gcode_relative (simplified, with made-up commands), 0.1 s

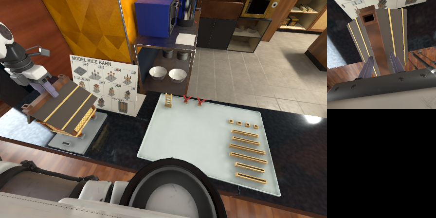R 547 525 281, 0 1 -100, -9 -100 -1, 44. Base. Head 8 52. Camera 244 10 650, 61 9 -79, 14 -99 0

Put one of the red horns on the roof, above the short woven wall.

G91 G1 X0.0 Y-0.1 Z10.0
